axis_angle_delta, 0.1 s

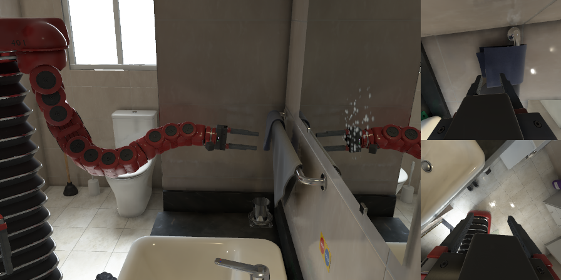R 654 -168 1169, 0 0 -100, 0 -100 0, 80. L 559 694 1203, 71 70 -9, 7 7 100, 41. Camera 1331 -220 1626, -70 64 -33, 67 74 0

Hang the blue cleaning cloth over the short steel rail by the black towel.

right position: 0.0 0.0 0.0; rotation: 0.42 -0.91 0.00 0.1
left position: -2.2 -2.1 -0.1; rotation: -0.65 0.76 0.00 2.3; gripper: 4.9
